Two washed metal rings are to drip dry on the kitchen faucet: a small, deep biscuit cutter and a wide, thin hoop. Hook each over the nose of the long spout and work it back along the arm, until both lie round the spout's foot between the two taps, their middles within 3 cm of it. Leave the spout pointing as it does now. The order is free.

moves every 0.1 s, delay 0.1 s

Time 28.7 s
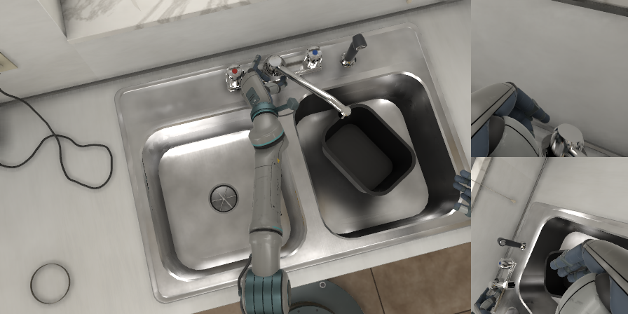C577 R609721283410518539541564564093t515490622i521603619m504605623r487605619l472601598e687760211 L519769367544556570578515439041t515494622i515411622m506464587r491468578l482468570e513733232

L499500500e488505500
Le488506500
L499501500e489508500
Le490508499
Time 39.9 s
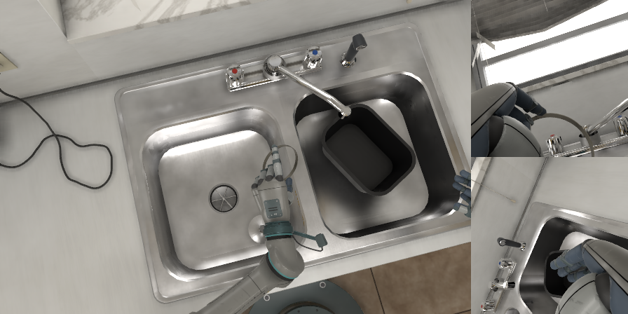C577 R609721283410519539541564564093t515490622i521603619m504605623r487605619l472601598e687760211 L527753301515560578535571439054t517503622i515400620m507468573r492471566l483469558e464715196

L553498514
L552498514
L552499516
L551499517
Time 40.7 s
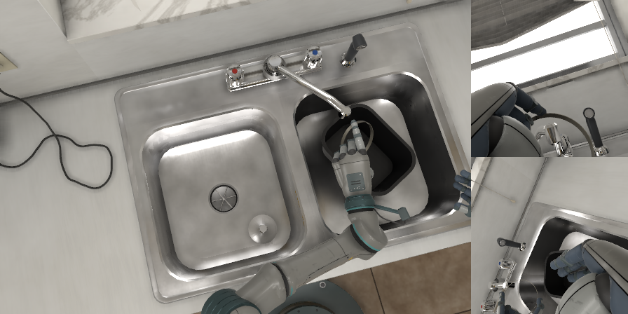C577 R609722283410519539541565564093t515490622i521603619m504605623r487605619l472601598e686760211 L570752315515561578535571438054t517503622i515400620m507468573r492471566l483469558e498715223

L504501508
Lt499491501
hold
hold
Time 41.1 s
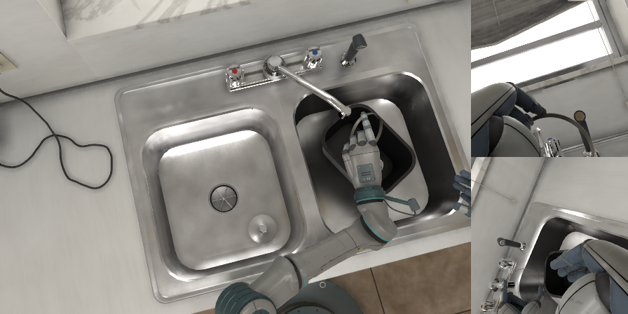C577 R609722283410519539541564564093t515490622i521603619m504605623r487605619l472601598e687760211 L574753319516560578535571438054t517503622i515400620m507468573r492471566l483469558e503717225

hold
hold
L499499500
hold
hold
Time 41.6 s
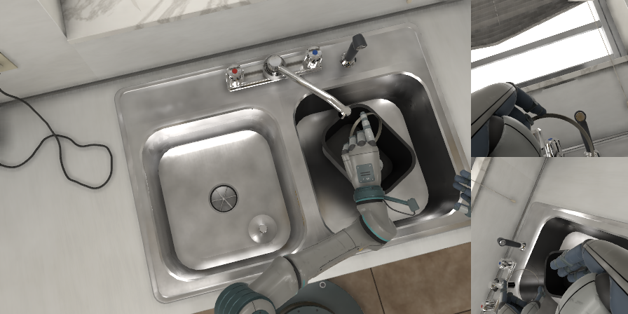C577 R609722283410518539541565564093t515490622i521603619m504605623r487605619l472601598e687760211 L573752319516560578535571439054t517503622i515400620m507468573r492471566l483469558e502716225

hold
L495502506502499503500
L489503513504499505500
L484502517503499504500
L480501519501499502500
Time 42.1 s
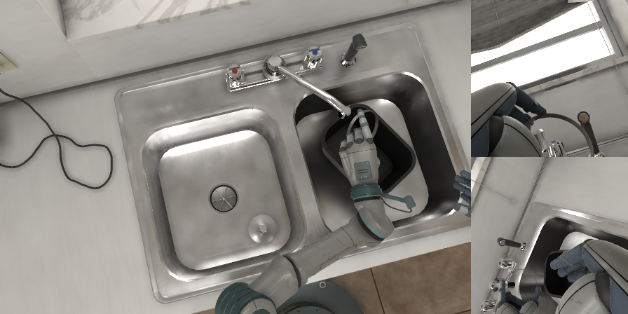C577 R609721283410518539541564564093t515490622i521603619m504605623r487605619l472601598e687760211 L571753322513558580532574441054t517503622i515400620m507468573r492471566l483469558e502717225

L479499520499499500500
L479499520497500497500
L479499520496500495500
L478500521494500493500
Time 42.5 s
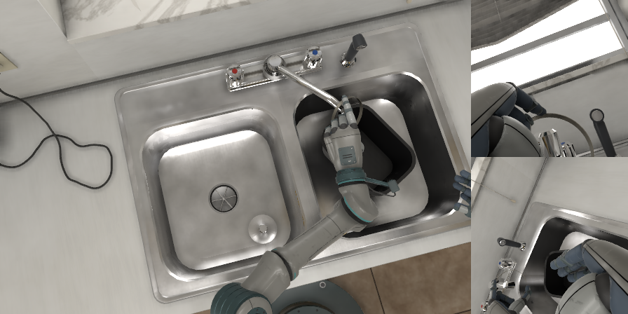C577 R609722283410518539541564564093t515490622i521603619m504605623r487605619l472601598e687760211 L562753331512559580533573440054t517503622i515400620m507468573r492471566l483469558e500718225

L476502522494499491500
L474504523494497490500
L473507524494497489500
L474509525494497489500
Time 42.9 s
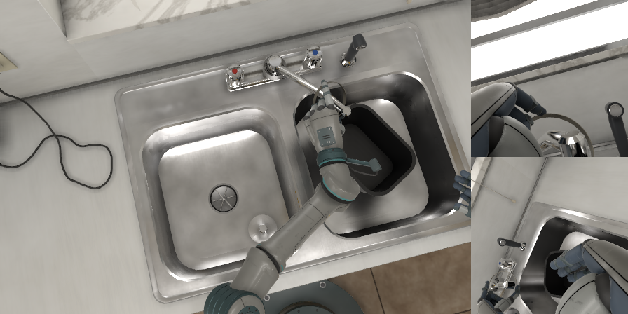C577 R609722283410518539541564564093t515490622i521603619m504605623r487605619l472601598e687760211 L553754339518564575541564436054t517503622i515400620m507468573r492471566l483469558e497720225

L474512525493498491500
L475513525493499493500
L476513524494500494500
L476512523496500495500t501490501
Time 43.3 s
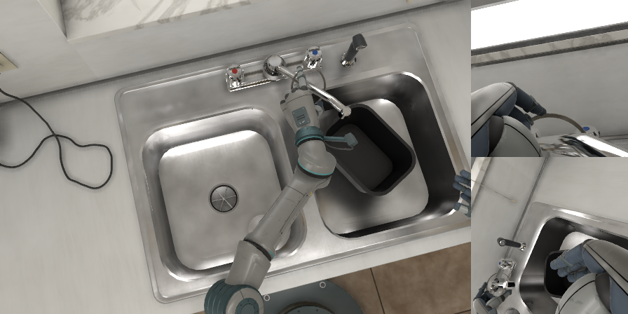C577 R609722283410519539541564564093t515490622i521603619m504605623r487605619l472601598e687760211 L541759351526568568553549431054t517503622i515400620m507468573r492471566l483469558e497725227

L475510523497500496500
L476509522497500497500
L478507521497499495500
L480506518497498493500
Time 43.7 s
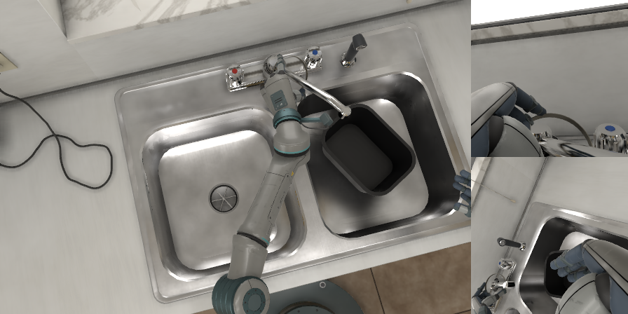C577 R609722283410519539541564564093t515490622i521603619m504605623r487605619l472601598e687760211 L531763360530570565556542428054t517503622i515400620m507468573r492471566l483469558e501732230

L483509514497497491500
L487513509497496489500
L491516504496495488500
L493516501496493489500
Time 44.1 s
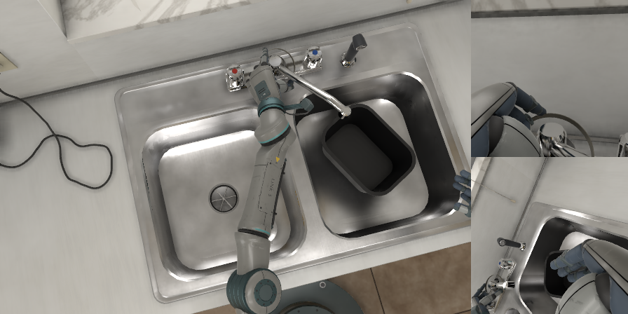C577 R609722283410519539541564564093t515490622i521603619m504605623r487605619l472601598e687760211 L523768367538569562564529429054t517503622i515400620m507468573r492471566l483469558e508742233

L494514499496492491500
L496510498496492492500
L497508498497493493500
L498506498498495494500
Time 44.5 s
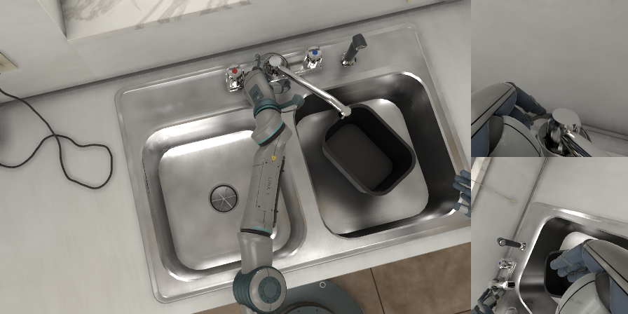C577 R609722283410519539541565564093t515490622i521603619m504605623r487605619l472601598e687760211 L521774367542566562575514435054t517503622i515400620m507468573r492471566l483469558e510746234

L499504499498497497500
hold
hold
hold
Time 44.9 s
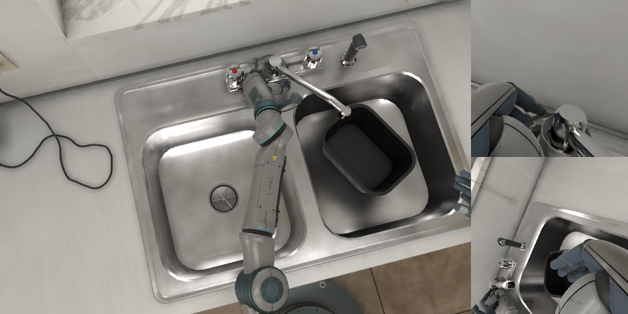C577 R609721283410518539541564564093t515490622i521603619m504605623r487605619l472601598e687760211 L520775366542566563579509439054t518503622i515400620m507468573r492471566l483469558e511746234

Lt499493500i500504501
Lt499498500i500501500r500500499
Lt500501500i500499500r500500501
Lt500503500i500497499r500500499
Lt500505500r500500499
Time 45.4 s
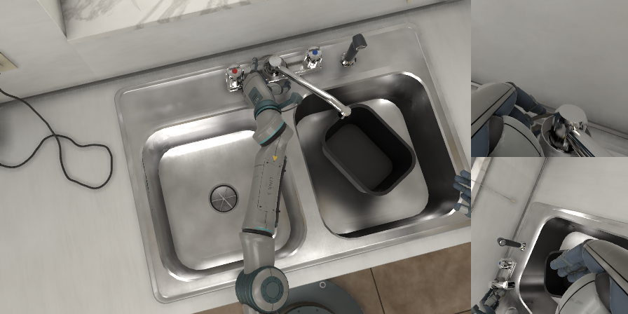C577 R609721283410518539541564564093t515490622i521603619m504605623r487605619l472601598e687760211 L520775366542566563579509439055t519504622i516399619m507468573r492471566l483469559e511746234

Lr500500499
Lt500504500m500500501r500500501
Lt499502500m500500502r500500502l500500502
L500498499t498502500m500498508r499499506l500499504
L497493495t497501500m499497509r499499507l500500505
